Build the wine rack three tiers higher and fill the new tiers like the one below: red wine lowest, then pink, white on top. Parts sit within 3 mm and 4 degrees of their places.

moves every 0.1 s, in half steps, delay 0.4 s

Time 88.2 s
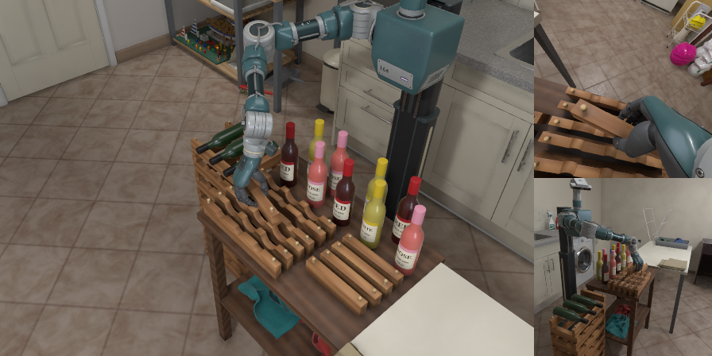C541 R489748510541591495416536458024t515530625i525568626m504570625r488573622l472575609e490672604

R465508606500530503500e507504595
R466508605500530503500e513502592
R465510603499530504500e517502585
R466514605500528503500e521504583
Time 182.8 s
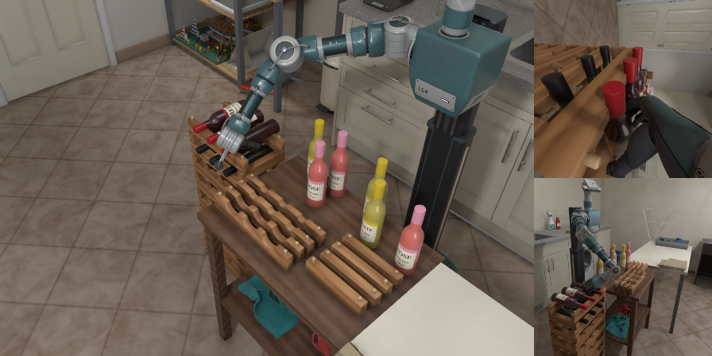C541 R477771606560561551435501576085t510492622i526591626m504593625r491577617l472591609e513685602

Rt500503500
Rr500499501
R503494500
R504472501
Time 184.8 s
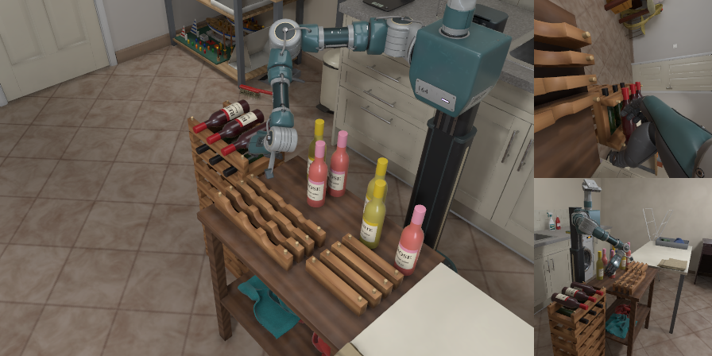C541 R497754559528580553408507538067t511506624i521588626m504588625r487589622l472591609e511670597

R548498398483474497500e510500445
R549498399482474496500e513500442
R546498399482472496500e514502446
R546500399483472494500e515506448
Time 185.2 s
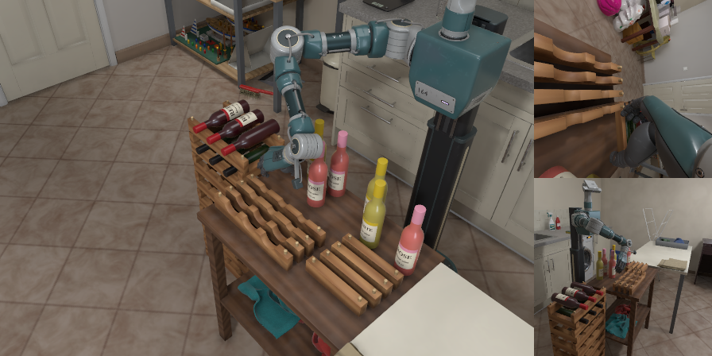C541 R506754537517587546402511516067t511506624i521588626m504588625r487589622l472591609e511670585

R546498399483472494500e518510448
R546496399482472493500e520510449
R545498401483472492500e521506450
R545502401484472490500e523510452
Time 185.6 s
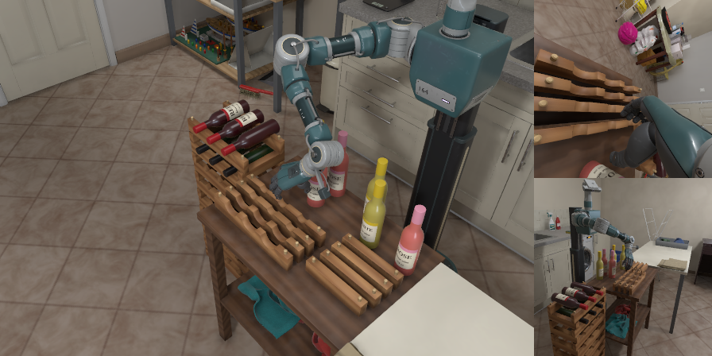C541 R516754515511592537401514494067t511506624i521588626m504588625r487589622l472591609e514670573

R545500398484472490500
R546502399486474489500
R545506401486474489500
R544512399486472489500e535522453
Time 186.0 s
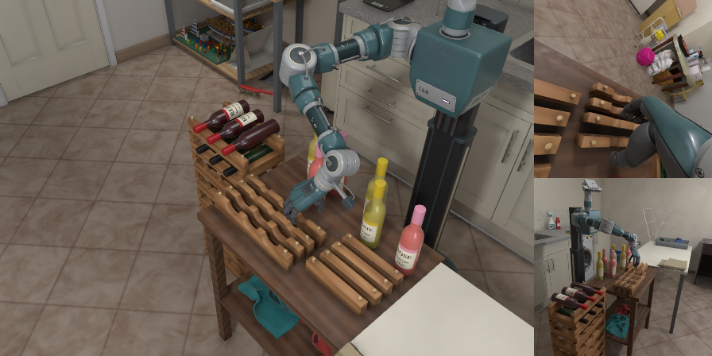C541 R525754492510595528406518471067t511506624i521588626m504588625r487589622l472591609e518672561

R542518404487472487500e541526448
R538528414489478489500e544536453
R531540432490482490500e541542462
R518544459494488494500e532536473
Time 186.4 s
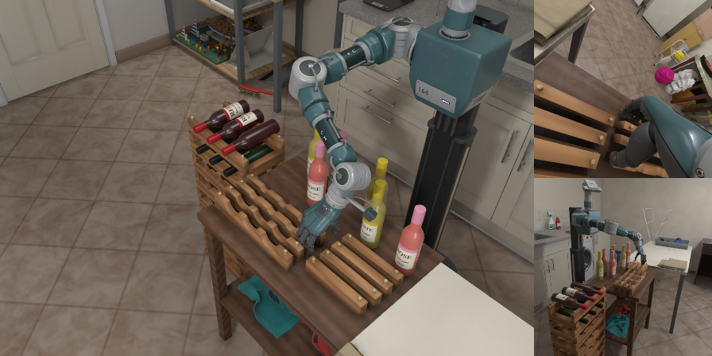C541 R535755470513597521416522451067t511506624i521588626m504588625r487589622l472591609e525676550

R507542484e521530487
R501526499e510518496
hold
hold
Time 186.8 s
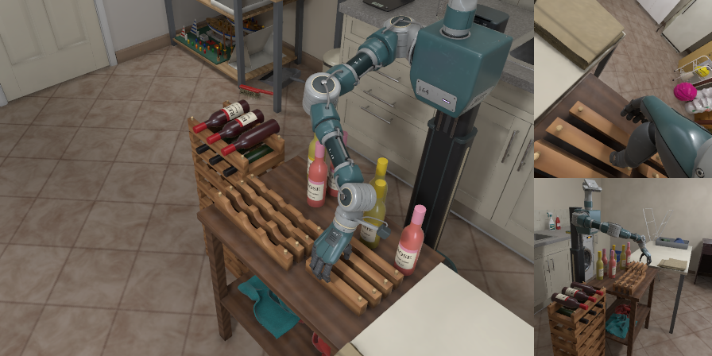C541 R542762452518597516427524436067t511506624i521588626m504588625r487589622l472591609e534682540

hold
R501500501500500500500
hold
hold
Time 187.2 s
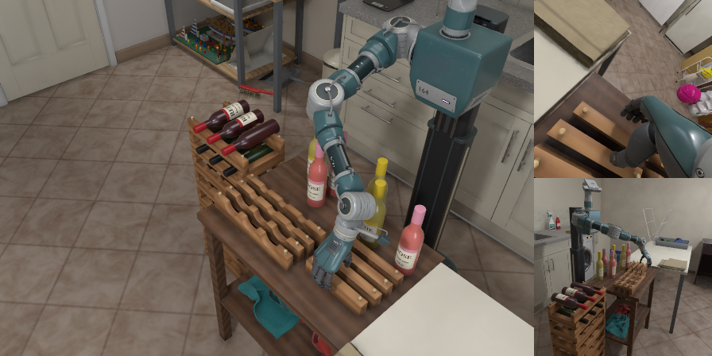C541 R542766451518597516427524436067t511506624i521588626m504588625r487589622l472591609e536686538

hold
hold
hold
R500500500
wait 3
Rt504504500i500496500m500494500r500494500l500494501
R501500501t504510500i500490500m500489500r500489500l500488501
Rt504511500i500489500m500488500r500488500l500488500
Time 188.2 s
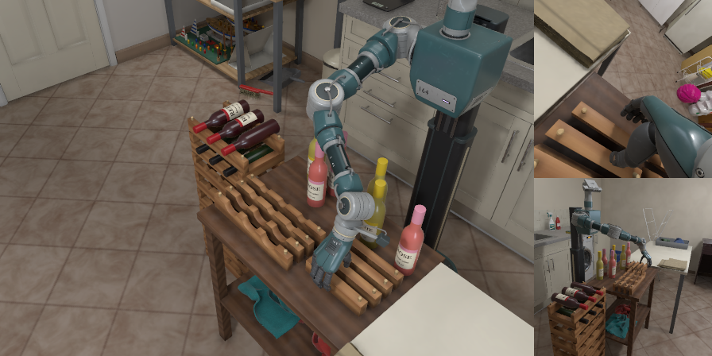C541 R542767451518597516427524436067t511506624i521588626m504588625r487589622l472591609e536686538

R500502500t501511500i500489500m500493500r500490500l500491499
R500502500t501503500i500495500m500495500r500495500l500497500
Rt500502500i500496500m500496500r500497500l500498500
R501500501t500499500m500499500
R501502501t500507499i500495499m500498499
